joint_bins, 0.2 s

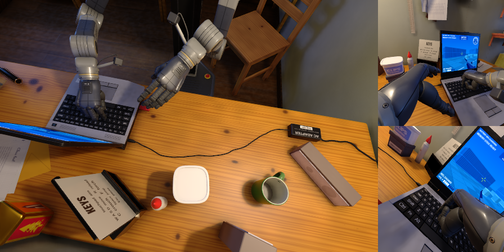R joints 51 45 -68 92 31 -53 15, 615 -206 39, 30 6 -95, 93 19 31, 0, tips 21 44 81, 17 47 124, 6 44 74, -10 40 66, -22 38 60. L joints -17 29 5 104 26 -71 25, 543 -32 160, 14 -72 -68, -96 6 -26, 96, tips 15 12 123, 21 -106 124, 4 -106 125, -12 -107 121, -28 -105 102. Torso joints 446. Base. Camera 854 127 631, -39 -2 -92, -14 99 3

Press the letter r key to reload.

127 130 129 128 129 127 128 0 128 128 128 128 128 128 128 128 128 128 128 128 128 128 128 128 128 128 127 128 128 128 255 128 128 128 128 128 128 128 128 128 128 128 128 128 128 128 128 128 128 128
